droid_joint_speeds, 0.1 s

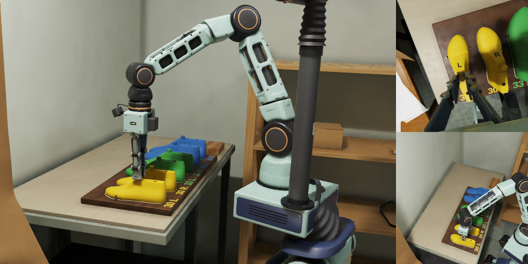R joints 2 22 55 109 -22 59 43, 343 300 116, 1 0 -100, 34 -94 1, 18. Torso joints 244. Base. Camera -472 1195 507, 55 -81 -22, -82 -57 3

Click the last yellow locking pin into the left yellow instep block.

[0.01, -0.01, 0.01, 0.00, 0.01, 0.01, -0.01, 0.80, 0.000, 0.000, 0.000, 0.00]
